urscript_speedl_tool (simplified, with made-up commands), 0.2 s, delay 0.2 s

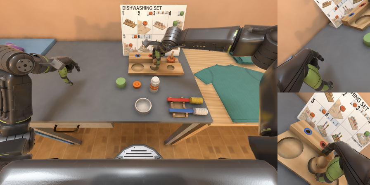R 108 398 522, 0 100 3, -10 -3 99, 65, tips 15 7 124, 23 87 125, 6 87 125, -10 40 66, -22 39 60. L -315 360 355, 1 99 10, -10 11 -99, 48, tips 15 -4 124, 15 -90 126, 6 -44 74, -10 -40 66, -21 -39 60. Base. Head 0 54. Camera 1307, 0 82 58, 100 0 0

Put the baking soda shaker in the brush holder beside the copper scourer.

right: speedl(in_tool([0.013, -0.044, -0.100, 0.00, 0.00, 0.00]), a=5)
right: rq_move(65)
right: set_thumb([0.000, 0.000, 0.000])
right: set_index([0.000, 0.000, 0.000])
right: set_middle([0.000, 0.000, 0.000])
right: set_ring([0.000, 0.000, 0.000])
right: set_little([0.000, 0.000, 0.000])
left: speedl(in_tool([0.000, 0.000, 0.000, 0.00, 0.00, 0.00]), a=5)
left: rq_move(128)
left: set_thumb([0.000, 0.000, 0.000])
left: set_index([0.000, 0.000, 0.000])
left: set_middle([0.000, 0.000, 0.000])
left: set_ring([0.000, 0.000, 0.000])
left: set_little([0.000, 0.000, 0.000])
set_base([0.000, 0.000, 0.00])
set_head([0.00, 0.00])
